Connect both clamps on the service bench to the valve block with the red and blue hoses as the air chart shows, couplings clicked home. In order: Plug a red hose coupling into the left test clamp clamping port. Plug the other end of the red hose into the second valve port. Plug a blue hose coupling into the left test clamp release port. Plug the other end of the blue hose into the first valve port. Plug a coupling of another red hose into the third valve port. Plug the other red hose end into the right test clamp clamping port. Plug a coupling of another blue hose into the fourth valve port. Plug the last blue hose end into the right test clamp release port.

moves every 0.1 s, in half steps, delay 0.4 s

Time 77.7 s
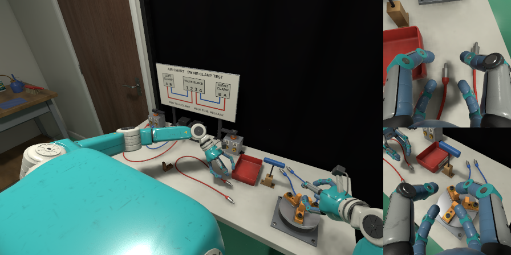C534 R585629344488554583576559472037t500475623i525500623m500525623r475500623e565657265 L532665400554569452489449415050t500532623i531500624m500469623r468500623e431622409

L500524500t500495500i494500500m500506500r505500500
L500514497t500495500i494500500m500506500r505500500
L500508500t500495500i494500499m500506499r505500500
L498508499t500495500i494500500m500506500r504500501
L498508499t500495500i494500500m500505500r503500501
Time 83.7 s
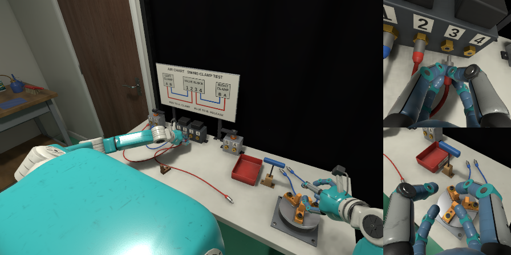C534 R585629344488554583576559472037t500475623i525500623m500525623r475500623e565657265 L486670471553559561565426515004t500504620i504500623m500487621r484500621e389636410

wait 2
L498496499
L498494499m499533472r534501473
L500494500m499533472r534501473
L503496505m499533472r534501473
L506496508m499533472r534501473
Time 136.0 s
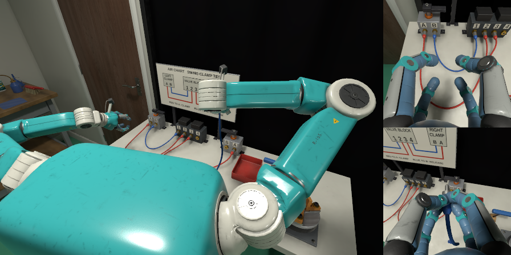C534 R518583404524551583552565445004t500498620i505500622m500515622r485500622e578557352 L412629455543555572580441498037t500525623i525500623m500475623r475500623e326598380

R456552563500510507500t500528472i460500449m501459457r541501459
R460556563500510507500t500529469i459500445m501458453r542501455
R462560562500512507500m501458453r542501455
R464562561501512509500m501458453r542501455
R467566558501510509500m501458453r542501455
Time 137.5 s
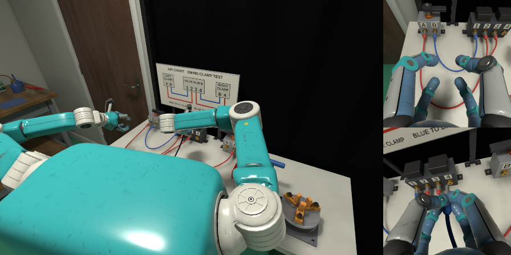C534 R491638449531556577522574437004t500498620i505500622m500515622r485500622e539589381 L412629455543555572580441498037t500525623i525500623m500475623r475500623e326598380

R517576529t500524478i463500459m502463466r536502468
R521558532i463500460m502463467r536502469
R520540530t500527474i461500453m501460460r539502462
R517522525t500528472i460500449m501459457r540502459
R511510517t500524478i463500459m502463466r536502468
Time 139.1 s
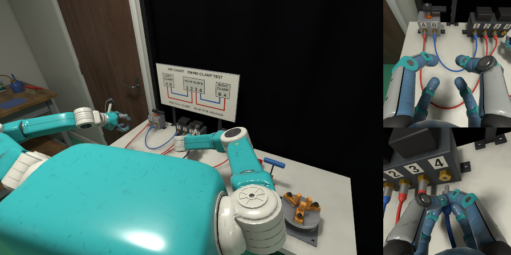C534 R497669464526555579522577440004t500498620i505500622m500515622r485500622e534609379 L412629455543555572580441498037t500525623i525500623m500475623r475500623e326598380

R506496508m502466471r534502473
R504496507m502466471r534502473
R507498507m502466471r534502473
R507498507m502466471r534502473
R506498508m502466471r534502473
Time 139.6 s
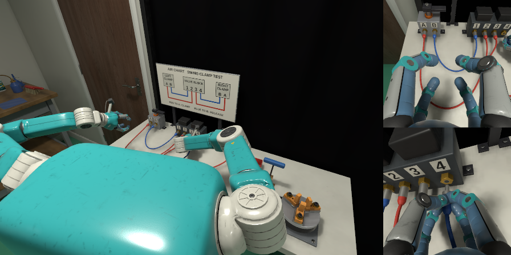C534 R497670467526553581524578442004t500498620i505500622m500515622r485500622e531608380 L412630455543555572580441498037t500525623i525500623m500475623r475500623e326598380

R508496509m502466471r534502473
R512496511t500525477i463500458m502462465r537502467
R513496513t500527473i461500451m502460459r540502461
R514496514t500529469i459500445m501458453r542502455
R517496515m501458453r542502455
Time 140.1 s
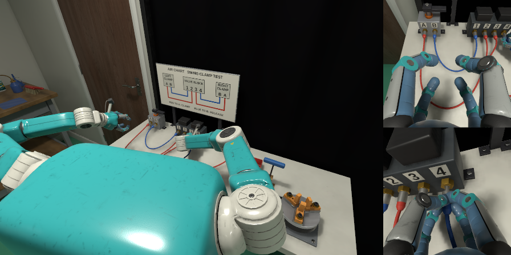C534 R498670469526553581524578442004t500498620i505500622m500515622r485500622e531608380 L412629455543555572580441498037t500525623i525500623m500475623r475500623e326598380

R519496518m501458453r542502455
R523496520m501458453r542502455
R526498524m500458454r542500454
R527498525
R527496523
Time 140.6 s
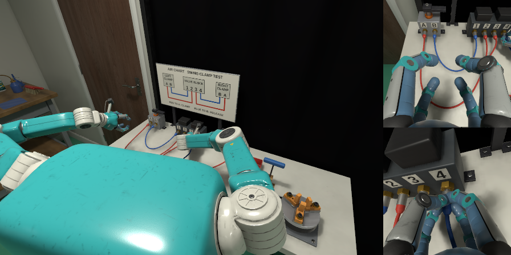C534 R499670470525554581524577441004t500498620i505500622m500515621r485500622e530609380 L412629455543555572580441497037t500525623i525500623m500475623r475500623e326598380

R531496528
R533496528
R503502505500500500500t500529470
hold
hold
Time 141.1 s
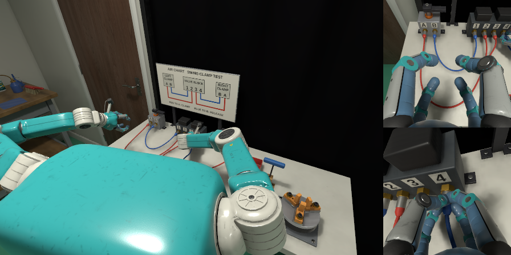C534 R500670471524554581524577441004t500498620i505500622m500515622r485500622e530609380 L412629454543554572580441497037t500525623i525500623m500475623r475500623e326598380

hold
hold
hold
R503502505
R501500502t500525475i462500454m500461461r539500461
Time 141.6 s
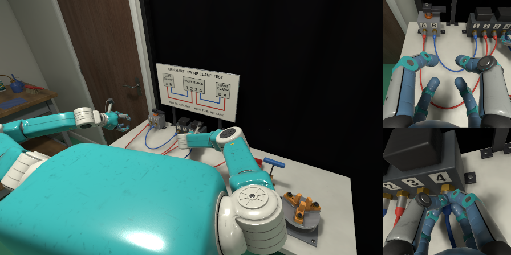C534 R500670471524554581524577441004t500498620i505500622m500515622r485500622e530609380 L412629455543555572580441497037t500525623i525500623m500475623r475500623e326598380

R500496500t500507492i480500481m500477484r523500484
Rt500484502i510500499m500501499r499500499
Rt500477504i520500502m500510502r490500502
Ri518500502m500512502r488500502
R498496497m500511502r489500502
R497484488m500505501r495500501
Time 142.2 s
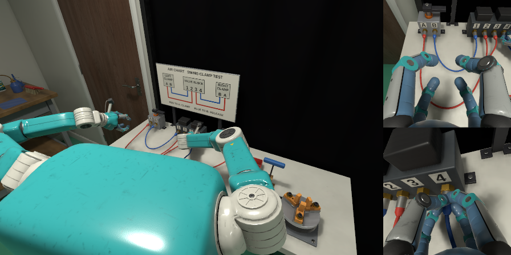C534 R500670471525554580524577441005t500497619i506500621m500515621r485500621e530609380 L412630455543555572580441498037t500525623i525500623m500475623r475500623e326598380

R494468480m500501500r499500500
R487448473m500498500r501500500
R485432464r502500500
R512424449498494497500
R543426435497488492500
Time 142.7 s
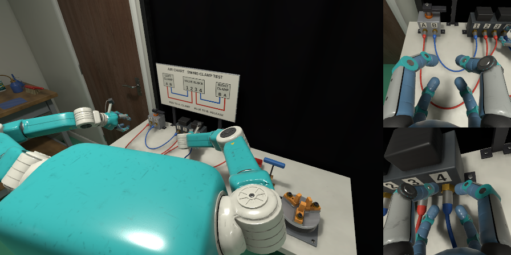C534 R499668470524554581524577441039t500475623i524500623m500527623r473500624e533606380 L412629455543555572580441498037t500525623i525500623m500475623r475500623e326598380

R574436427496484491500e605424470 Le500500500
R589450424498482489500e613432456
R597460425498482489500e611440443
R600464426497482488500e609448429
R601466425497482488500e600450419
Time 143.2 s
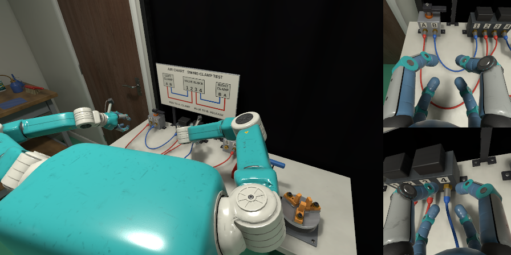C534 R502652459522554581528576441037t500475623i525500623m500525623r475500624e545593379 L412629455543555572580441498037t500525623i525500623m500475623r475500623e326598380

R601464428497482488500
R601468428497482488500
R599468429498482489500e581466383
R599470429498480489500e568468375
R597470430498480489500
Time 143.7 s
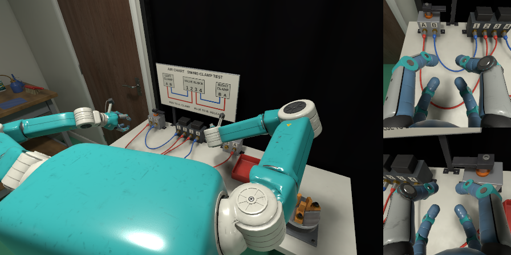C534 R530641438513554583547570447037t500475623i525500623m500525623r475500624e580574358 L412630455543555572580441498037t500525623i525500623m500475623r475500623e326598380

R594472435499484488500
R583476444501486490500e534508378
R566480455499488491500e521512399
R550484467498490494500
R527488482
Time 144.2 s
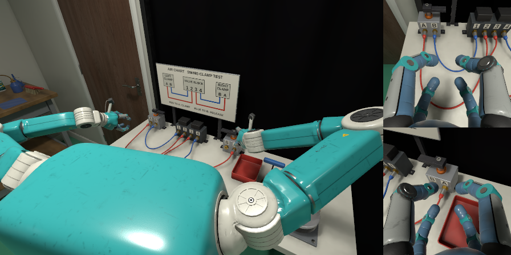C534 R558633420504555584563563455037t500475623i525500623m500525623r475500624e599568324 L412629455543555572580441497037t500525623i525500623m500475623r475500623e326598380

hold
hold
hold
R499498498
hold
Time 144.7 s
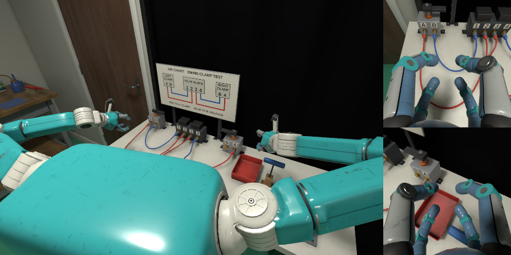C534 R571629411500555584570560461037t500475623i525500623m500525623r475500624e602569308 L412629455543555572580441498037t500525623i525500623m500475623r475500623e326598380

B500500496
B500500483
R501498497 B500500464
L502496499 B500499448
R502498496 B500498440
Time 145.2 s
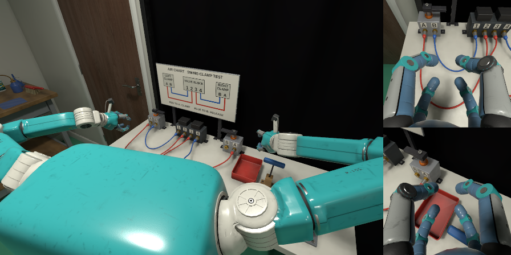C534 R571629411500555584570560460037t500475623i525500623m500525623r475500624e602569308 L412629455543555572580441498037t500525623i525500623m500475623r475500623e326598380

L503498500 B500497437
L502498499 B500495440
B500493452
B500492469
L497498500 B500491486
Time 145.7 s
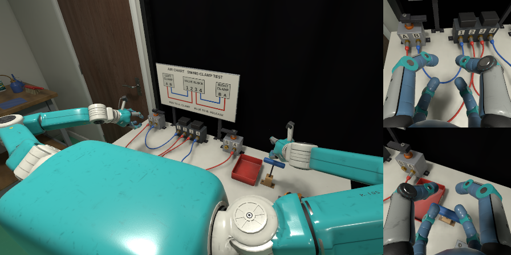C534 R584630393513555582563559450037t500475623i525500623m500525623r475500624e597569283 L434629461553555564579441485037t500525623i525500623m500475623r475500623e339598404

R497496503 L493498499
hold
hold
hold
hold
